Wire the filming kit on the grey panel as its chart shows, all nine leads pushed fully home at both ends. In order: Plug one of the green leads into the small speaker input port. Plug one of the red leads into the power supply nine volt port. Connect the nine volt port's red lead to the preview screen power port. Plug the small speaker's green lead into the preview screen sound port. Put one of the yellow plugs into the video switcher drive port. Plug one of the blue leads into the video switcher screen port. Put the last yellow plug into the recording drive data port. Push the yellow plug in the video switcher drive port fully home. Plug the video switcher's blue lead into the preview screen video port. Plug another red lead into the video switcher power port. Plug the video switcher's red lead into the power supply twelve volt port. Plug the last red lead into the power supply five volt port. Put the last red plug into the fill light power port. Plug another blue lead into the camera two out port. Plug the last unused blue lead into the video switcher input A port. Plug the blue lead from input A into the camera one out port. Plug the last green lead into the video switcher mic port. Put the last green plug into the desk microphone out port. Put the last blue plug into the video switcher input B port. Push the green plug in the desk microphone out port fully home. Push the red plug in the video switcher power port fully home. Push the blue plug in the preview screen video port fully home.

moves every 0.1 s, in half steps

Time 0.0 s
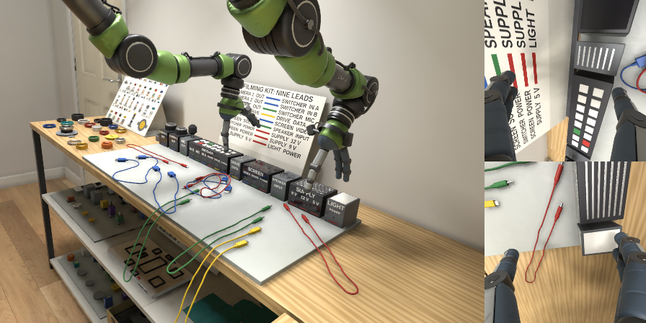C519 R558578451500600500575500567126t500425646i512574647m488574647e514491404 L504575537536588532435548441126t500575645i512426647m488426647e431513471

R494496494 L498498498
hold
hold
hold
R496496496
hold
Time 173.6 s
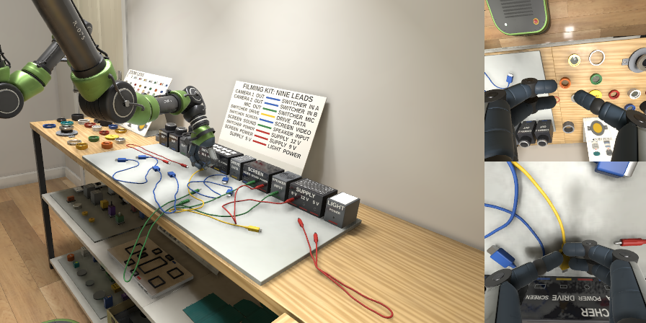C519 R473605527503600502422501563003t500489628i512506629m488511631e421539459 L351555573500600500445500583020t500519630i512482631m488482631e327551499

hold
Rm500493496
hold
Rt500504498i500500501
R500498498502502502500
R504498500508502510500
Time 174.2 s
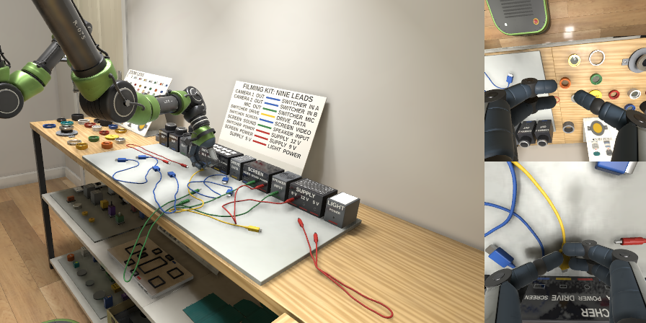C519 R473605527502600503423500563002t500489628i512506629m488511631e421539459 L351555573500600500445500583020t500519630i512482631m488482631e327551499

R506498502515502519500
R510496504519502525500t500505497m500492495
R510498502523502529500
R510496502523502531500
R510496504525502531500
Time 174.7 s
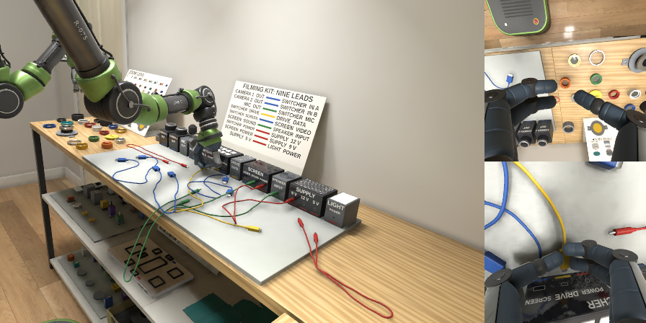C519 R475605528485598516425479563002t500489628i512506630m488511631e425539457 L351555573500600500445500583020t500519630i512482631m488482631e327551499

R510496504523502531500
R510498504523502531500
R510498504523502531500
R510498504523502531500
R512498506517502523500
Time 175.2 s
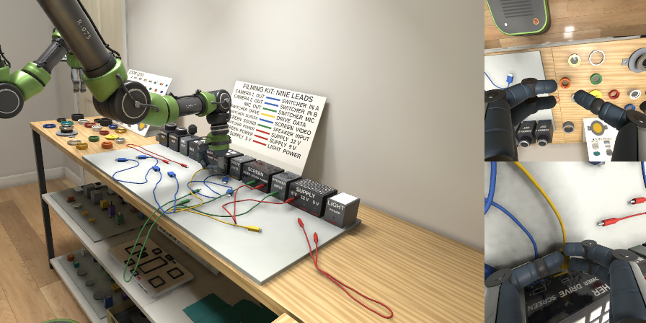C519 R476604530466589530433455559002t500489628i512506630m488511631e430538455 L351555573500600500445500583020t500519630i512482631m488482631e327551499

R514498511
R512498510
R510498510
hold
R504498502t500504498m500491494
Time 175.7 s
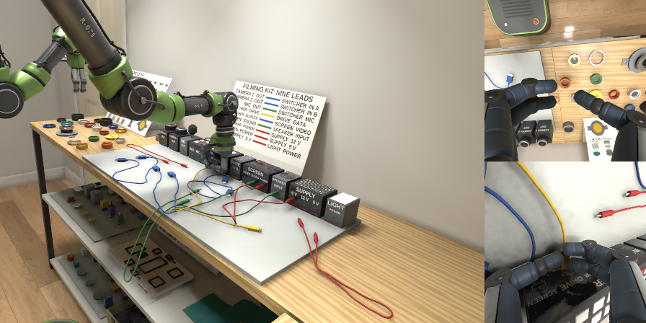C519 R478604532463587533435450558002t500489628i512506630m488511631e434536457 L351555573500600500445500583020t500519630i512482631m488482631e327551499

hold
hold
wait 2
R498496498494498492500
R496496498491494484500
R496496500491494484500
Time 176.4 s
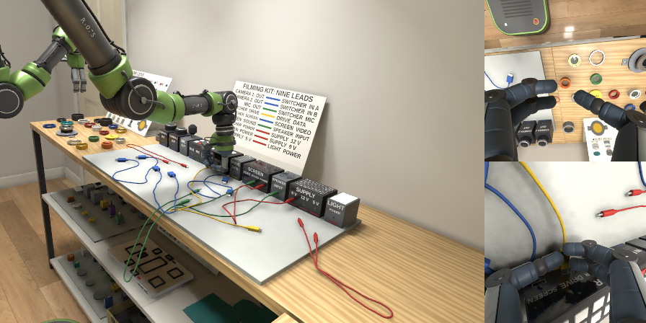C519 R479604532465589531433454558002t500489628i512505630m488511631e433536457 L351555573500600500445500583020t500519630i512482631m488482631e327551499

R498498500
R502498502
hold
R504498502
R504498502t500503499i500498498
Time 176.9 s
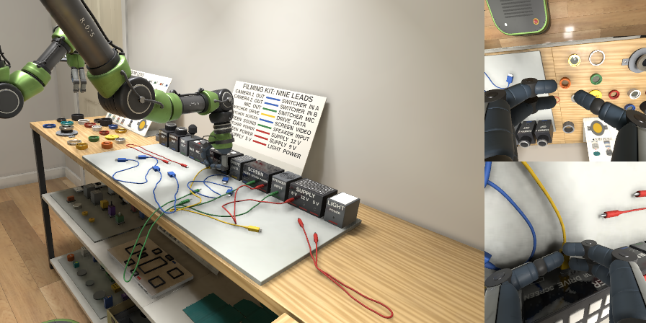C519 R479604533469591528430458558002t500489628i512506630m488511631e432535458 L351555573500600500445500583020t500519630i512482631m488482631e327551499

R504498502
hold
hold
hold
hold
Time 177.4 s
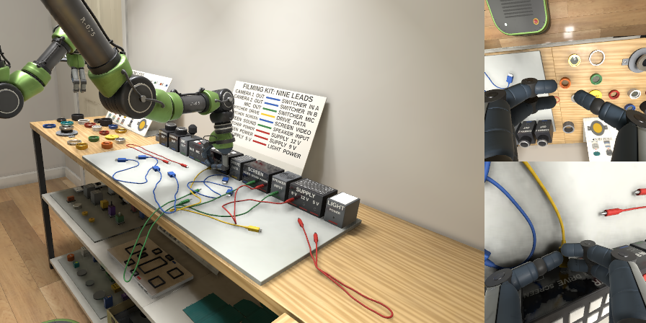C519 R479604533469591528430458558001t500489629i512504628m488509630e433535459 L351555573500600500445500583020t500519630i512482631m488482631e327551499

R496498494
R492498492498500498500
R490498492490500492500
R492496494483500483500t500505497
R494496498477500477500
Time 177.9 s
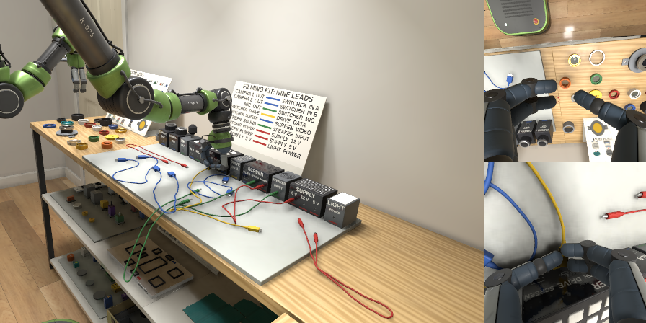C519 R479604532472593524429463560001t500488629i512504628m488509629e431536459 L351555573500600500445500583020t500519630i512482631m488482631e327551499

R494496500473500475500m500494497
R496496500471500475500
R496496502471500473500
R496496500469500473500
R496496500471500475500
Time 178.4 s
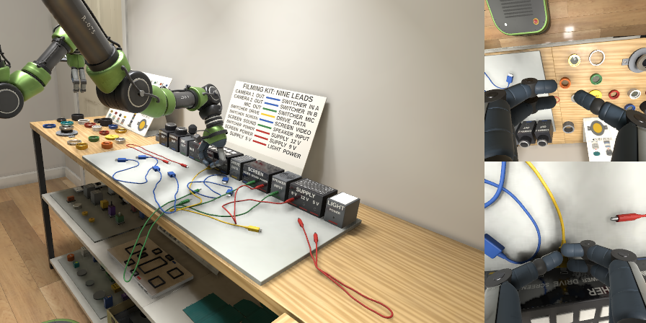C519 R478604532489599506425488564001t500488629i512504628m488509629e429533465 L351555573500600500445500583020t500519630i512482631m488482631e327551499

R496496500479500481500
R500496502
R500498500t500506496m500495498
hold
hold
